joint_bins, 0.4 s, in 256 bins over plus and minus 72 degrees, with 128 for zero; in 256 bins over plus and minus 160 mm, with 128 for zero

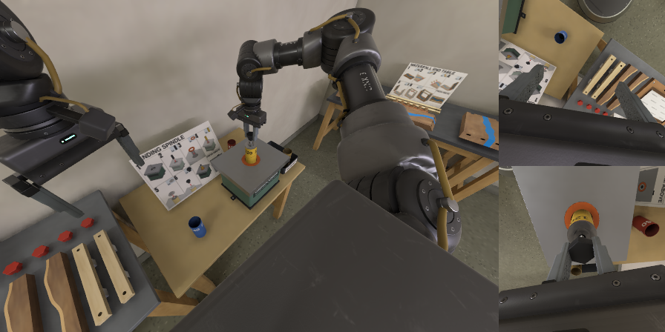R joints 116 47 -126 94 -73 17 -149, 534 -414 342, 0 0 -100, 97 23 0, 31. L joints 151 2 -122 110 -40 48 -132, 404 29 543, 0 0 -100, -42 91 0, 110. Torso joints 810. Base. Camera 110 -50 783, 51 -42 -75, -64 -77 0

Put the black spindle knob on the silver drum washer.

125 128 128 128 130 126 128 35 128 128 128 128 128 128 128 255 128 128 128 128
